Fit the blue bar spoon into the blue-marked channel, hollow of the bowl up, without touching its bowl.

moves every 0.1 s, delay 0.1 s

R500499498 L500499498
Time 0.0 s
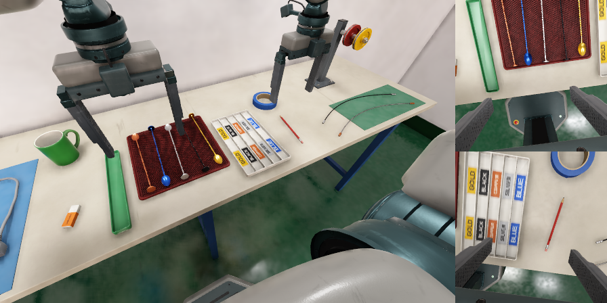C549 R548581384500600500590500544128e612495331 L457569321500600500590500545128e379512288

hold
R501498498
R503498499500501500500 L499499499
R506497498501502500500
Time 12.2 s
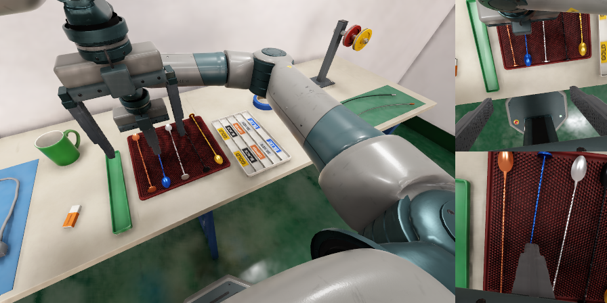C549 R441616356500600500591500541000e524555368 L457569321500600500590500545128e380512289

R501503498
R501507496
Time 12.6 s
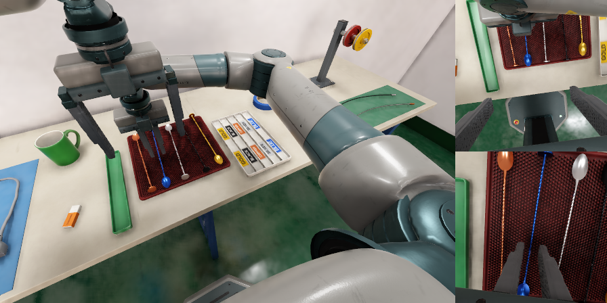C549 R441617355500600500591500541024e524555367 L457569321500600500590500544128e380512289

R500515497
R500513498
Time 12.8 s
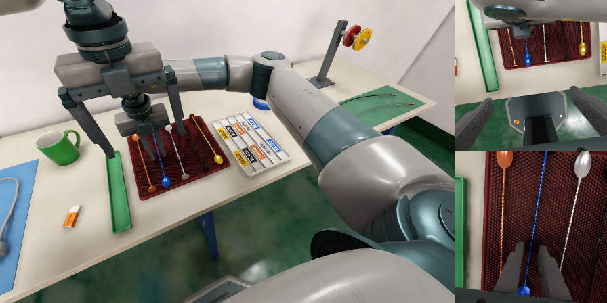C549 R441620355500600500591500541024e524556367 L457569321500600500590500545128e380512289

R500511499
R501507499
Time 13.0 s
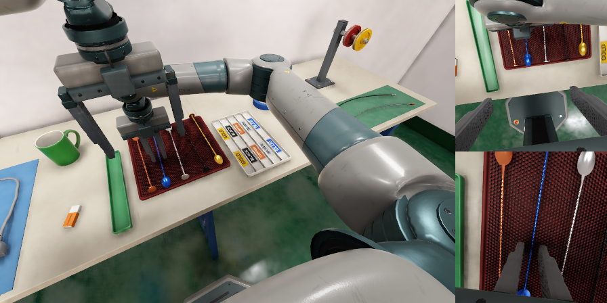C549 R441622355500600500591500541024e524558367 L457569321500600500590500545128e380512289

R501504499
hold
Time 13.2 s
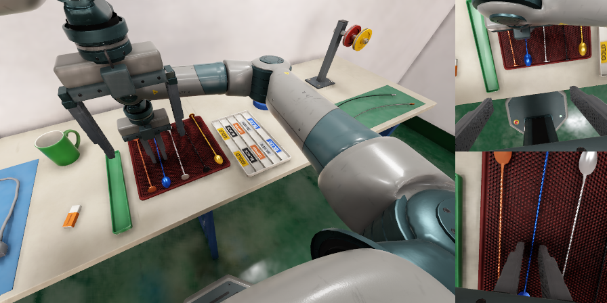C549 R441623355500600500591500541024e524559367 L457569321500600500590500545128e380512289

hold
R500500499500500500476
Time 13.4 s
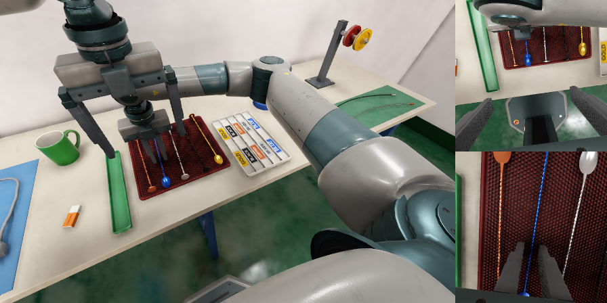C549 R441624355500600500591500541024e525559367 L457569321500600500590500545128e380512289

hold
hold
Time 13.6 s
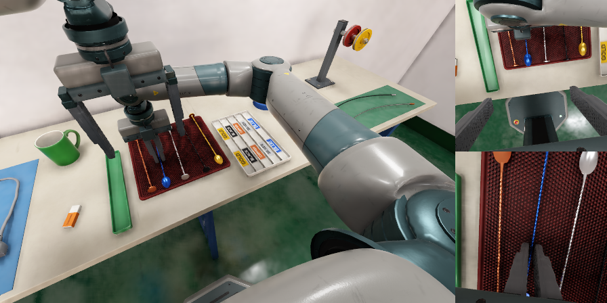C549 R441624355500600500591500541003e525559367 L457569321500600500590500544128e380512289

hold
R500498499
R500495499
R500489499
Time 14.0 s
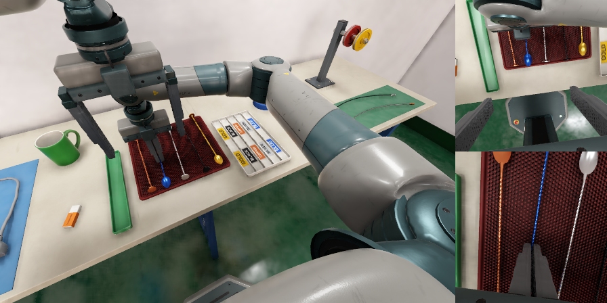C549 R441624355500600500591500540002e524559367 L457569321500600500590500544128e380512289

R501480499
R501474499
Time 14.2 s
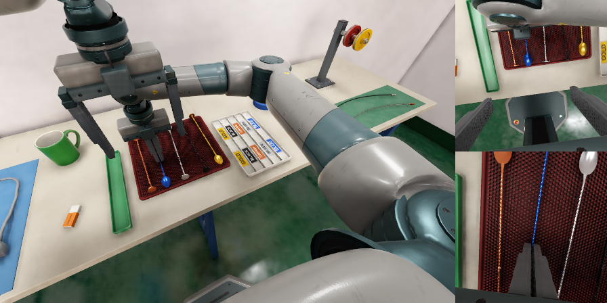C549 R441623355500600500591500541002e524559367 L457569321500600500590500545128e380512288

R501477499
hold
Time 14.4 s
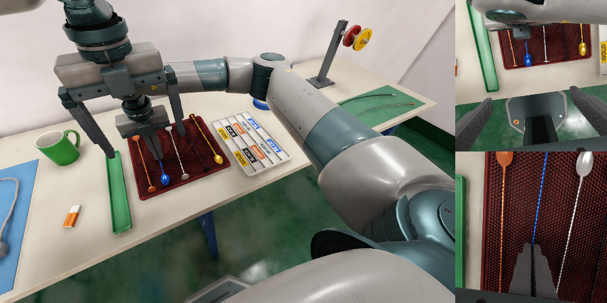C549 R441620355500600500591500541002e524556367 L457569321500600500590500545128e380512288

hold
R500498500
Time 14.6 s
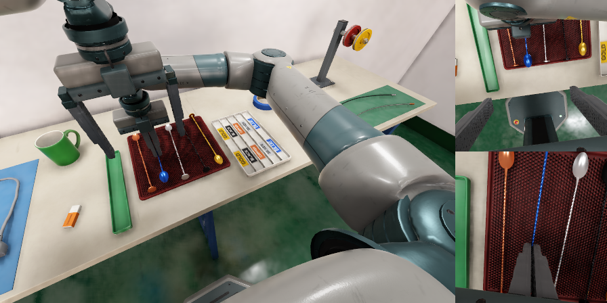C549 R441616355500600500591500541002e524555368 L457569321500600500590500545128e380512289

hold
hold
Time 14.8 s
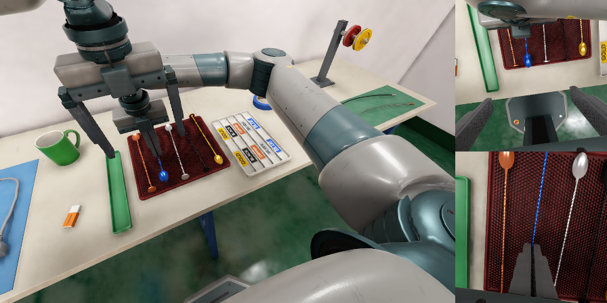C549 R441616355500600500591500541002e524555367 L457569321500600500590500544128e380512289

R505494500
R512488503
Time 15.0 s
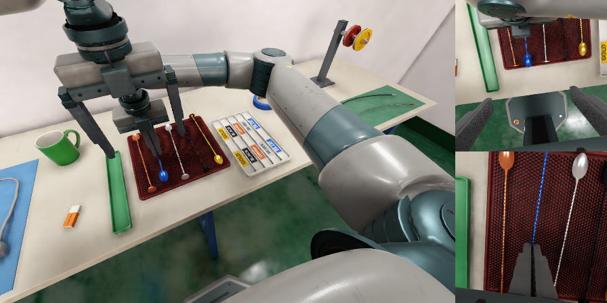C549 R441616355500600500591500541002e524555367 L457569321500600500590500545128e380512288

R527483508
R542481512
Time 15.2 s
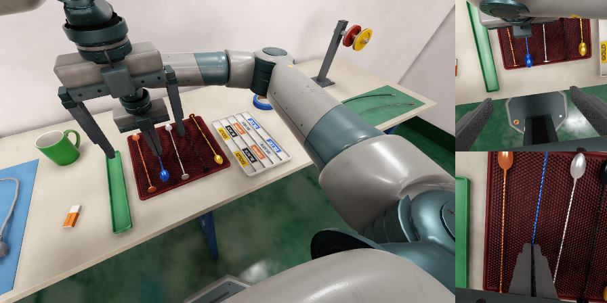C549 R442615355500600500591500541002e526554368 L457569321500600500590500545128e380512289

R554484516
R561487518
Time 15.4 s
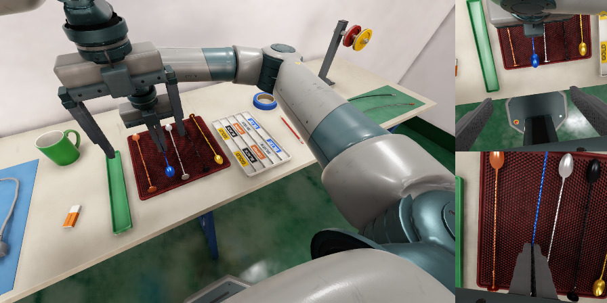C549 R448612357500600501591500541002e531552369 L457569321500600500590500545128e380512289

R564491519
R565493519499499500500
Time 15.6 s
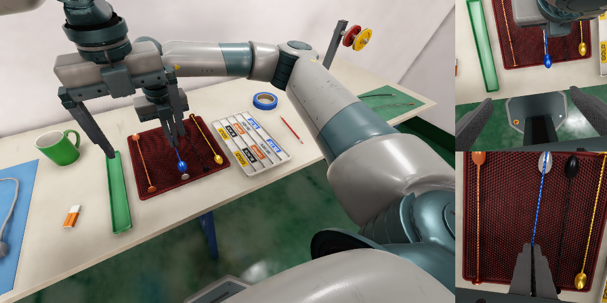C549 R457609360500600501591500541002e541552370 L457569321500600500590500545128e380512288

R565496519
R565498519500498499500
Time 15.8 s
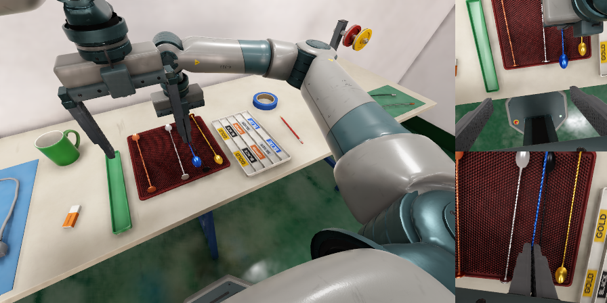C549 R468608363499600500591500541002e552551370 L457569321500600500590500544128e380512288

R565500519
R565501519
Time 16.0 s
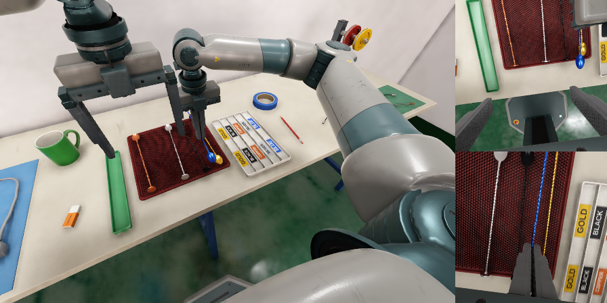C549 R478608367499600500591501542002e563552370 L457569321500600500590500544128e380512288

R564502519500499499500e560500485
R564503519500499500500
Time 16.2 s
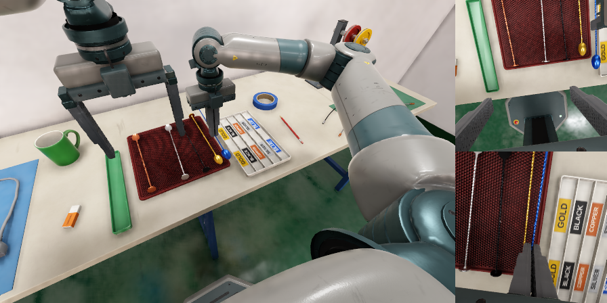C549 R489608370500600500591500542002e573552368 L457569321500600500590500544128e380512288

R564505519500499500500
R564507519500499500500
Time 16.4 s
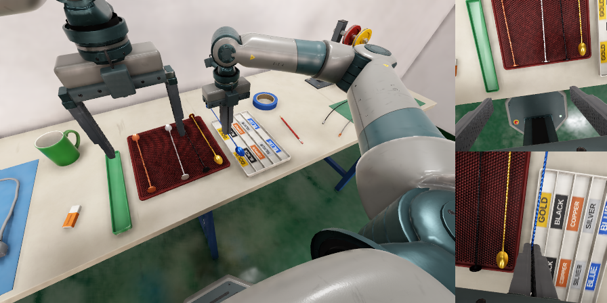C549 R500609373500600500590500543002e583552365 L457569321500600500590500544128e379512288

R563510519
R561513518500499499500
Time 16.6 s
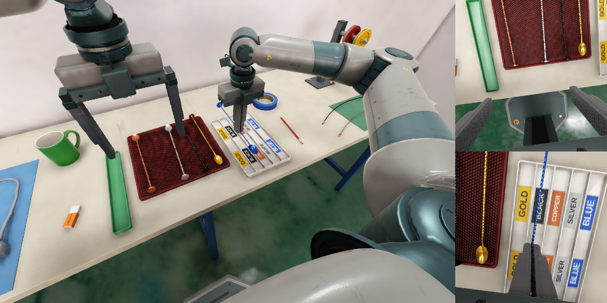C549 R510611377499600500590501544002e593553361 L457569321500600500590500545128e379512289

R555515516
R546516514
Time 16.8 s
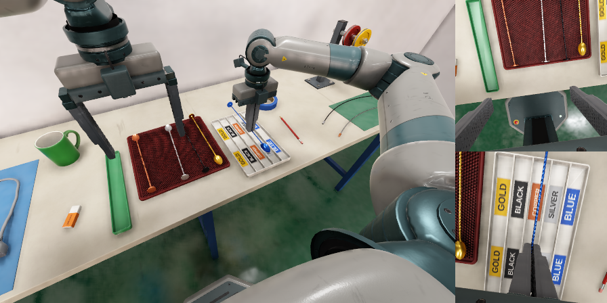C549 R520613380499600500590501544002e602554356 L457569321500600500590500545128e379512288

R533515509
R521512506
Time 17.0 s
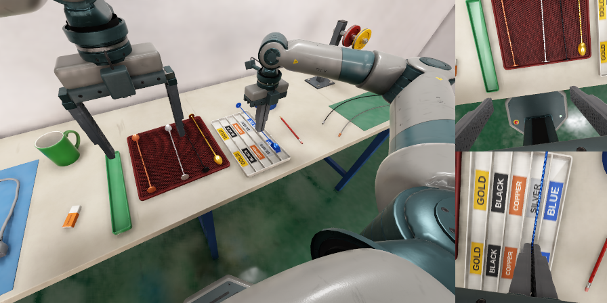C549 R529616382500600499590501544002e608555353 L457569321500600500590500544128e379512288

R511508502
R504503500501500500500
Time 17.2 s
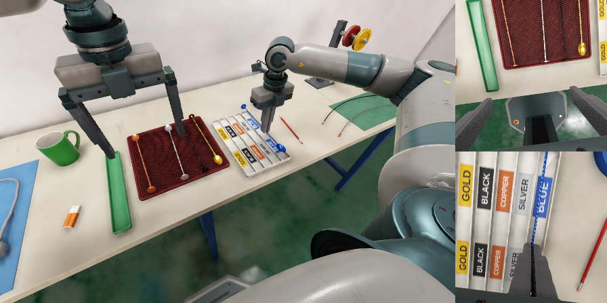C549 R533618384500600499590500544002e611556351 L457569321500600500590500544128e379512288

R501500499
hold
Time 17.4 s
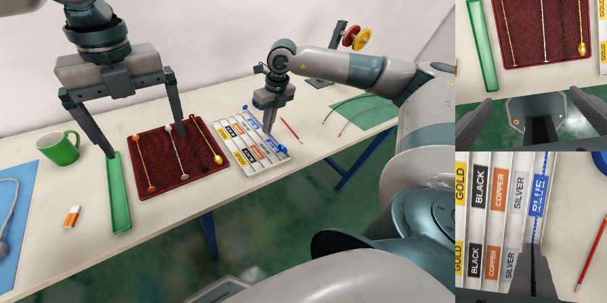C549 R534619384500600500590500544002e612556350 L457569321500600500590500544128e379512288

hold
hold
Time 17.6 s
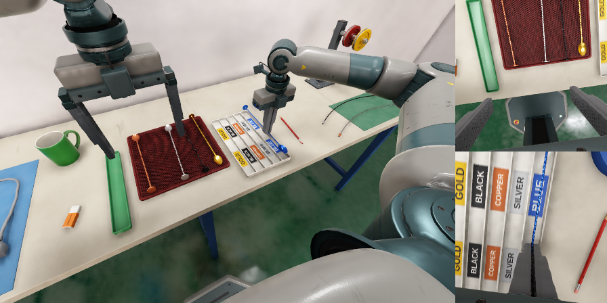C549 R534619384500600500590500544002e612556350 L457569321500600500590500545128e379512289

hold
R498498498
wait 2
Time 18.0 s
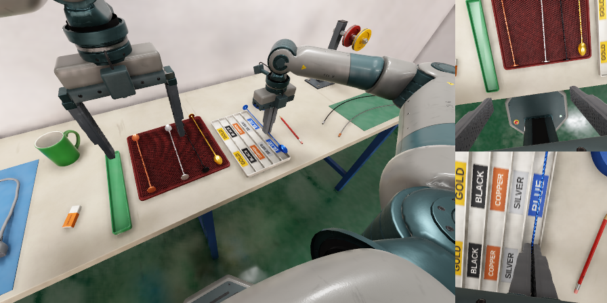C549 R534619384500600500590500544002e612556350 L457569321500600500590500545128e379512288

hold
hold
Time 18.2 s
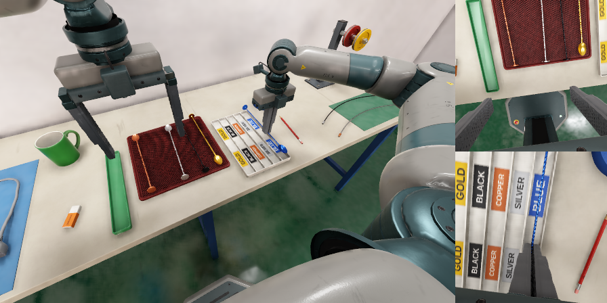C549 R534619384500600500590500544002e612556350 L457569321500600500590500545128e379512289

R500502499
R500505499
R500509499
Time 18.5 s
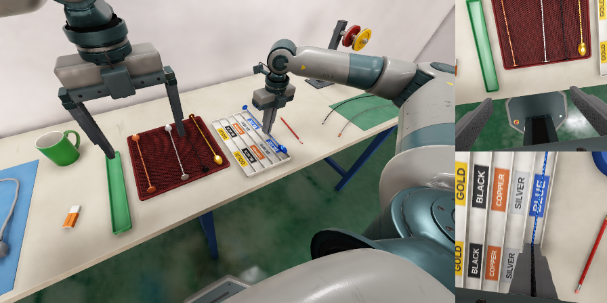C549 R534619384500600500590500544002e612556350 L457569321500600500590500545128e379512288

R500510499
R500510499
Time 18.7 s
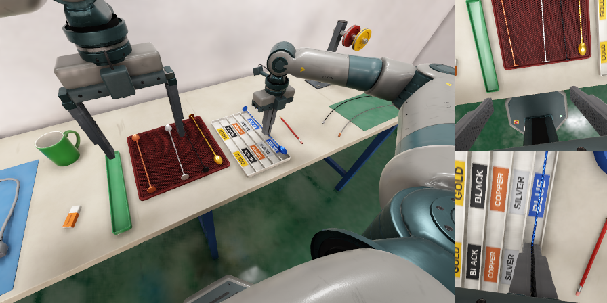C549 R534621384500600500590500544002e612557350 L457569321500600500590500545128e379512288

R500509499
R499508499
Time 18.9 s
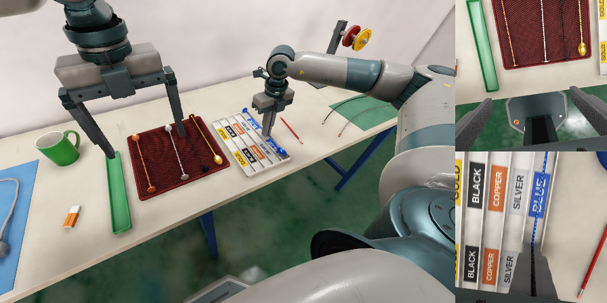C549 R534623384500600500590500544002e612557350 L457569321500600500590500545128e379512288

R499506499
hold
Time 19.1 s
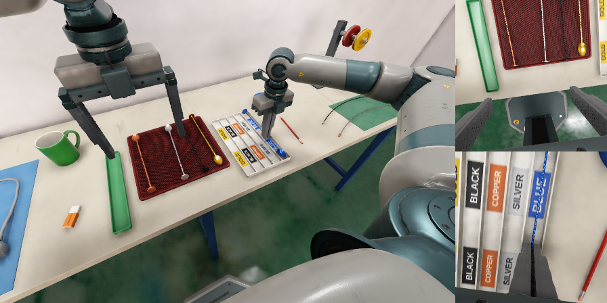C549 R534625384500600500590500544002e612558350 L457569321500600500590500545128e379512288

hold
hold
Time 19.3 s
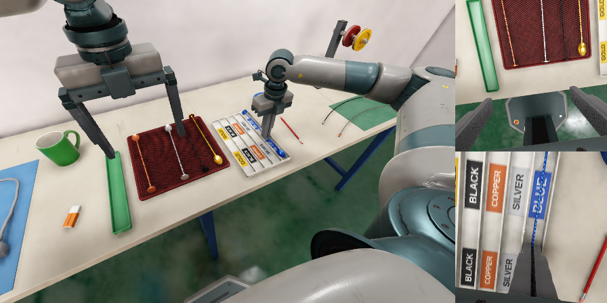C549 R534625384500600500590500544002e612558350 L457569321500600500590500544128e379512288

hold
R500499499500500500510
R500499499500500500506
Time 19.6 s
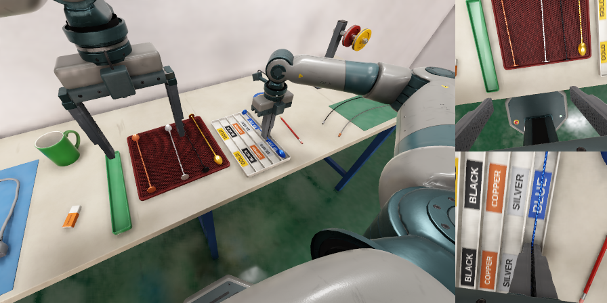C549 R534625384500600500590500544002e612558350 L457569321500600500590500545128e379512288

hold
hold
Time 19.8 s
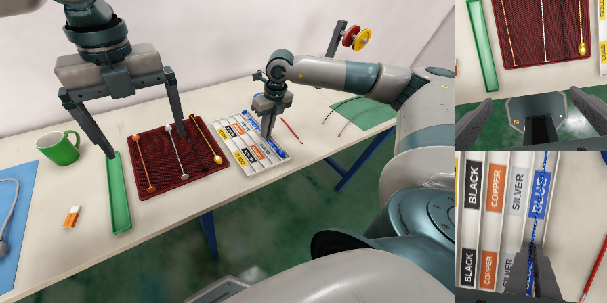C549 R534625384500600500590500544007e612558350 L457569321500600500590500545128e379512289

R500497498
R500495498
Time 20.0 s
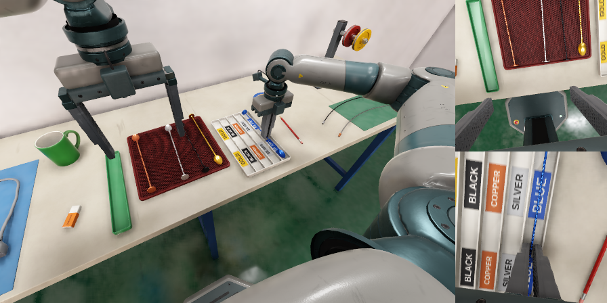C549 R534625384500600500590500544007e612558350 L457569321500600500590500545128e379512288

R500491498e498493502
R499486499e498492502
